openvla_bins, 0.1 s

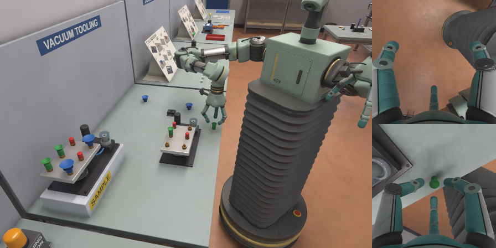R 137 -22 1154, -1 82 57, 97 -14 21, 46, tips 0 -31 146, 27 15 146, -27 15 146. L 495 -46 688, 0 82 58, -60 -47 65, 142, tips 0 82 147, 71 -41 147, -71 -41 147. Base. Camera 700, 1 -82 -57

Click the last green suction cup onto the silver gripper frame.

128 133 132 128 128 128 76 128 126 129 130 129 128 126 129 128 128 128 128 128 128 128 255 128 128 128 128 128 128 128 128 128 128 128 128
